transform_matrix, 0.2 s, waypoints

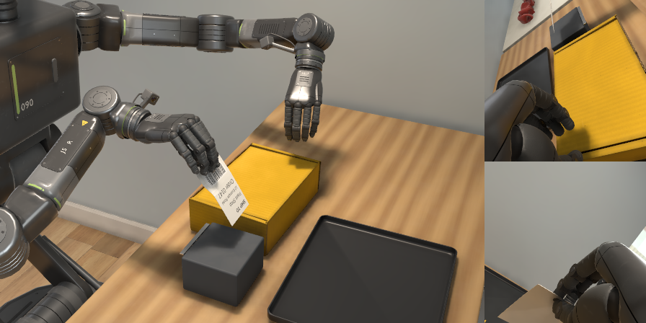R 537 -72 211, 70 -2 -71, 71 -2 70, 0, tips 15 41 123, 21 52 125, 4 53 125, -12 49 121, -28 50 110. L 586 234 143, 1 -3 -100, -19 98 -3, 25, tips 15 -27 124, 21 -66 125, 4 -67 125, -13 -68 122, -28 -70 109. Base. Camera 964 -872 753, -36 78 -51, 91 42 1
right matrix: 0.026 0.710 0.704 0.537 1.000 -0.017 -0.020 -0.072 -0.002 0.704 -0.710 0.211; gripper: 0.000; thumb: 0.015 0.041 0.123; index: 0.021 0.052 0.125; middle: 0.004 0.053 0.125; ring: -0.012 0.049 0.121; little: -0.028 0.050 0.110
left matrix: -0.982 -0.188 0.008 0.586 -0.188 0.982 -0.034 0.234 -0.001 -0.035 -0.999 0.143; gripper: 0.025; thumb: 0.015 -0.027 0.124; index: 0.021 -0.066 0.125; middle: 0.004 -0.067 0.125; ring: -0.013 -0.068 0.122; little: -0.028 -0.070 0.109
base: 0.000 0.000 0.000

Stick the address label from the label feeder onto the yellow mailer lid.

right matrix: 0.035 0.708 0.706 0.544 0.999 -0.024 -0.026 -0.010 -0.001 0.706 -0.708 0.212; thumb: 0.016 0.049 0.121; index: 0.020 0.044 0.122; middle: 0.004 0.051 0.123; ring: -0.012 0.050 0.121; little: -0.027 0.050 0.110
left matrix: -0.982 -0.188 0.009 0.586 -0.188 0.982 -0.035 0.235 -0.002 -0.036 -0.999 0.143; ring: -0.013 -0.067 0.122; little: -0.027 -0.070 0.109
